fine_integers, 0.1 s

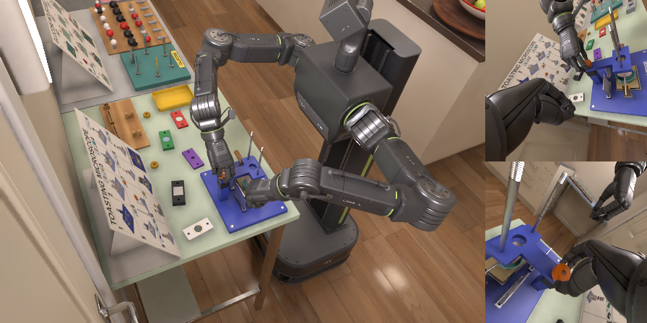R 494 111 143, 1 -2 -100, -6 100 -2, 27, tips 12 19 104, 21 59 105, 5 58 105, -8 34 54, -18 33 49. L 473 279 201, 0 0 -100, -67 74 0, 0, tips 12 -35 104, 20 -42 105, 5 -42 105, -8 -35 51, -18 -34 46. Base. Camera 803 759 1046, -32 -56 -76, -90 43 6
49361,11087,14272,-895,31336,-352,2706,1239,1882,10396,2053,5859,10513,500,5837,10495,-787,3399,5403,-1780,3295,4898,47251,27926,20136,-11222,29332,-58,0,1244,-3534,10401,1974,-4180,10516,491,-4162,10470,-838,-3468,5089,-1776,-3392,4610,0,0,0

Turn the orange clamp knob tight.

49247,11104,14308,8046,30316,-94,1206,1420,3530,10002,1845,4909,10318,500,5037,10196,-789,3397,5205,-1680,3295,4698,47250,27934,20149,-11223,29325,-53,0,1272,-3891,10282,1893,-3911,10407,454,-4032,10393,-848,-3488,5090,-1742,-3397,4605,7,-4,-4
